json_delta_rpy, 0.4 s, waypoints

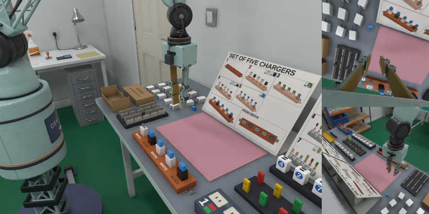R 682 -5 109, -2 -1 -100, 56 -83 0, 36. Base. Camera 573 -895 536, 3 89 -45, 100 -6 -5

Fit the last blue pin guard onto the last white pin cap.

{"arm": {"position": {"x": 74.6, "y": 95.8, "z": -26.5}, "rotation": {"roll": 0.6, "pitch": -0.8, "yaw": 5.2}}}
